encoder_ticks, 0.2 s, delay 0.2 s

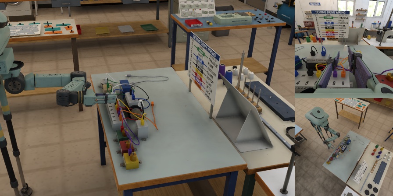R joints -10 85 79 116 -3 -113 99, 764 -298 203, 99 9 -12, 10 -100 1, 26. Torso joints 583. Base. Camera 689 -1854 1060, 15 86 -49, 99 -16 1
1936,3020,2948,3373,2009,768,3179,26,583,0,0,2048

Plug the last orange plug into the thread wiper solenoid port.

1935,3020,2949,3373,2009,768,3179,26,583,39,-24,2047
